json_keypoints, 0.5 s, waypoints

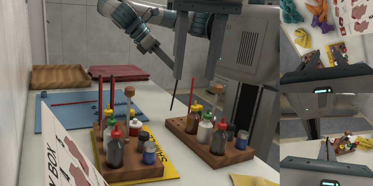R 395 -71 226, -62 43 -66, 57 82 -1, 6. L 651 202 309, 1 0 -100, 86 -50 0, 57. Base. Camera 1044 499 429, -61 -72 -34, -77 63 7
{"right": {"points": [469.8, -122.9, 304.6, 387.9, -82.2, 225.8, 402.9, -60.6, 225.7]}, "left": {"points": [650.6, 201.6, 428.7, 684.5, 182.5, 308.8, 618.1, 221.3, 308.6]}, "base": [0.0, 0.0, 0.000]}

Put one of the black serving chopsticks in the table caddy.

{"right": {"points": [463.1, -103.5, 280.4, 377.8, -53.4, 211.6, 389.7, -37.3, 211.5]}, "left": {"points": [650.5, 201.3, 428.7, 684.4, 182.3, 308.8, 617.9, 221.1, 308.6]}, "base": [0.0, -0.1, 0.000]}
